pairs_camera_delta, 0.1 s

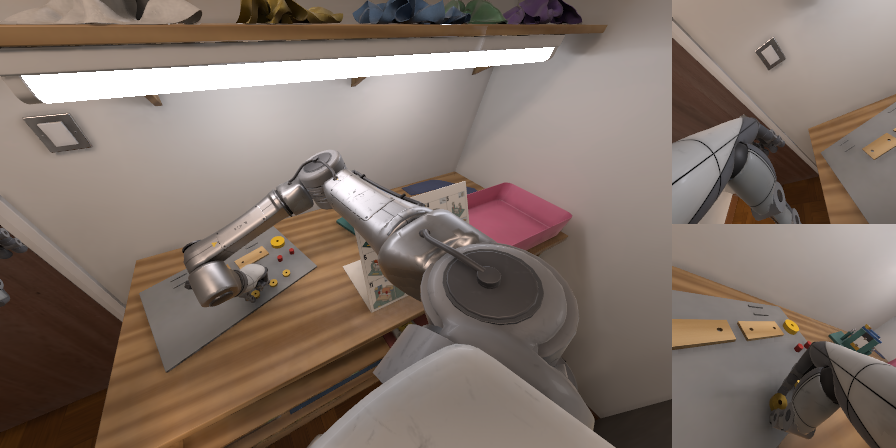R -246 209 716, 0 74 67, 28 -64 71, 11, tips 15 28 135, 17 63 136, 7 47 74, -11 44 65. L -512 71 362, 0 75 66, 70 47 -54, 104, tips 9 10 133, 25 -112 135, 6 -113 135, -11 -113 131. Base. Head -44 41. Camera 654, 0 -75 -66

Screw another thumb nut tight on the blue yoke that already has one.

R: position x=+0 y=+1 z=+2 rotation rx=+0.3 ry=+0.2 rz=+0.0 grip=-11 thumb thumb_x=+2 thumb_y=+18 thumb_z=-4 index index_x=+2 index_y=-13 index_z=-5 middle middle_x=+0 middle_y=+0 middle_z=-3 ring ring_x=+0 ring_y=+1 ring_z=-3 | L: position x=+0 y=+0 z=+0 rotation rx=-0.1 ry=+0.0 rz=+0.0 | base forward=+0 left=+0 turn_left=+0.0
